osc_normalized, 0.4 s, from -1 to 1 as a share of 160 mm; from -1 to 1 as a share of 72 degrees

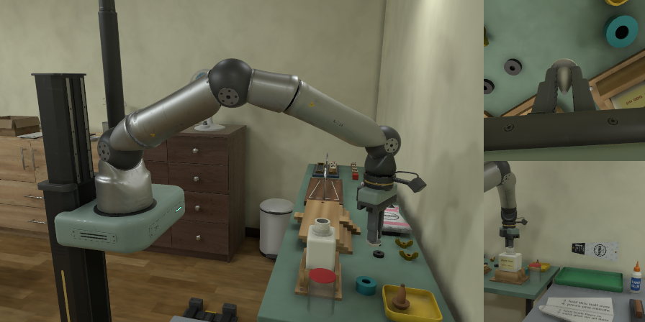R 689 27 99, 0 0 -100, -50 -87 0, 15. Camera 577 -810 466, -24 94 -23, 97 25 0

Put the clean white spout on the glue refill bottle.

[-0.244, -0.133, 0.408, 0.000, 0.000, 0.000, 1.00]
